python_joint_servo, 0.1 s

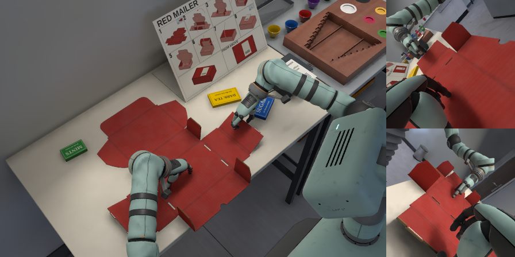R joints 43 49 -20 85 125 -96 -33, 519 -230 42, 2 16 -99, 10 98 16, 24, tips 13 10 91, 15 58 91, 5 37 63. L joints 58 28 -38 79 106 -89 -22, 525 32 13, 0 -3 -100, 2 100 -3, 53, tips 13 7 102, 13 -79 106, 5 -37 62. Torso joints 212. Base. Camera 33 432 1116, 44 -41 -80, -69 -72 -1
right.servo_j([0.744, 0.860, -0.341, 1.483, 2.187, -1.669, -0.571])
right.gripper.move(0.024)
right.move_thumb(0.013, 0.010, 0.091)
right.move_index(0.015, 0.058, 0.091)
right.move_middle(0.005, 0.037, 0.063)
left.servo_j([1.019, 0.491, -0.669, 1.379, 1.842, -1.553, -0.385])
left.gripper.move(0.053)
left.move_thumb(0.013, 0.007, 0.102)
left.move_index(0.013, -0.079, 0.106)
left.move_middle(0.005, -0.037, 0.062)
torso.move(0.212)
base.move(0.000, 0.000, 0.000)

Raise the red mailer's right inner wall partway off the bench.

right.servo_j([0.780, 0.840, -0.385, 1.496, 2.145, -1.663, -0.523])
right.gripper.move(0.020)
right.move_thumb(0.013, 0.013, 0.090)
right.move_index(0.015, 0.053, 0.091)
right.move_middle(0.005, 0.037, 0.062)
left.servo_j([1.016, 0.479, -0.681, 1.354, 1.824, -1.553, -0.398])
left.gripper.move(0.047)
left.move_thumb(0.012, 0.004, 0.102)
left.move_index(0.014, -0.072, 0.107)
left.move_middle(0.005, -0.036, 0.063)
torso.move(0.211)
